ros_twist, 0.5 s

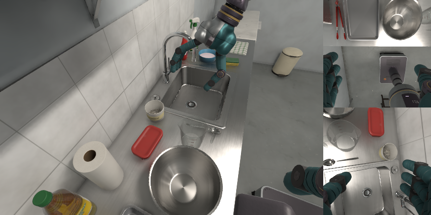R 934 -225 282, 37 28 -89, 93 -12 35, 139, tips 0 -87 232, 37 80 234, 0 80 234, -37 80 234. L 657 318 458, 0 0 -100, 0 -100 0, 202, tips 0 120 232, 37 -117 234, 0 -117 234, -37 -117 234. Camera 797 334 704, 32 -58 -75, -91 -42 -7

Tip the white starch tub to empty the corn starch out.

right_twist: {linear: {x: 0.144, y: 0.034, z: -0.185}, angular: {x: 0.83, y: 0.11, z: -1.06}}
right_gripper: {position: 0.138}
right_thumb: {thumb_x: 0.000, thumb_y: 0.007, thumb_z: 0.001}
right_index: {index_x: 0.000, index_y: 0.000, index_z: 0.000}
right_middle: {middle_x: 0.000, middle_y: 0.000, middle_z: 0.000}
right_ring: {ring_x: 0.000, ring_y: 0.000, ring_z: 0.000}
left_twist: {linear: {x: 0.000, y: 0.000, z: 0.000}, angular: {x: 0.00, y: 0.00, z: 0.00}}
left_gripper: {position: 0.202}
left_thumb: {thumb_x: 0.000, thumb_y: 0.000, thumb_z: 0.000}
left_index: {index_x: 0.000, index_y: 0.000, index_z: 0.000}
left_middle: {middle_x: 0.000, middle_y: 0.000, middle_z: 0.000}
left_ring: {ring_x: 0.000, ring_y: 0.000, ring_z: 0.000}
